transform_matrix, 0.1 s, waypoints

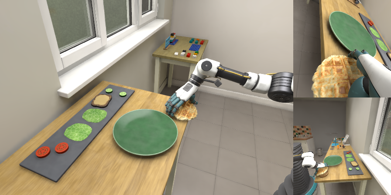R 489 -407 8, 1 2 -100, 69 72 2, 96, tips 15 -37 106, 21 130 107, 4 131 108, -13 131 104, -31 125 83. Base. Camera 534 338 582, 15 -81 -57, -98 -20 2
matrix: -0.725 0.689 0.008 0.489 0.689 0.725 0.017 -0.407 0.006 0.018 -1.000 0.008; gripper: 0.096; thumb: 0.015 -0.037 0.106; index: 0.021 0.130 0.107; middle: 0.004 0.131 0.108; ring: -0.013 0.131 0.104; little: -0.031 0.125 0.083
base: 0.000 0.000 0.000

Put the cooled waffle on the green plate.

matrix: -0.733 0.680 0.013 0.489 0.680 0.733 0.014 -0.407 0.000 0.019 -1.000 0.008; thumb: 0.015 -0.029 0.114; index: 0.021 0.118 0.117; middle: 0.004 0.119 0.118; ring: -0.013 0.119 0.114; little: -0.028 0.115 0.093
